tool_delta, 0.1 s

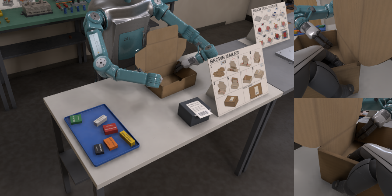R 68 882 1302, -38 80 47, 73 -6 68, 18, tips 15 30 125, 21 63 125, 4 62 125. L 243 864 1456, -44 80 41, 75 7 66, 26, tips 15 -27 124, 21 -65 124, 4 -70 125. Base. Camera 905, 4 60 80, 100 -6 0

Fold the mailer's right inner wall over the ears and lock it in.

R496502505498503501485t496520493i500500500m500500501 L498504506499502500481t503482495i499509498m500507498 B500500500
